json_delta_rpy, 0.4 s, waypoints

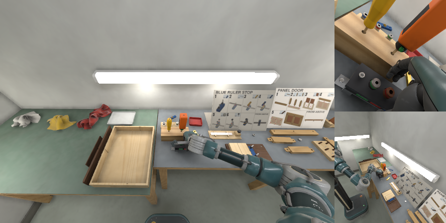R 490 -122 68, 2 0 -100, 100 -1 2, 61, tips 15 9 124, 24 84 125, 6 86 125, -9 40 65, -22 39 59. Base. Head 0 45. Camera 134 -4 712, 70 0 -71, 0 -100 0

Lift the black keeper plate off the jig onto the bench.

{"arm": {"position": {"x": -0.6, "y": 0.3, "z": 0.2}, "grip": 0.53, "thumb": {"thumb_x": 0.0, "thumb_y": 5.4, "thumb_z": 0.0}, "index": {"index_x": 0.0, "index_y": -5.0, "index_z": 0.0}, "middle": {"middle_x": 0.0, "middle_y": -5.8, "middle_z": 0.0}, "ring": {"ring_x": 0.0, "ring_y": 0.0, "ring_z": 0.1}, "little": {"little_x": 0.3, "little_y": -0.6, "little_z": -0.7}}, "base": {"forward": -0.4, "left": -0.1, "turn_left": 0.0}, "head": {"pan": 0.7, "tilt": -0.3}}
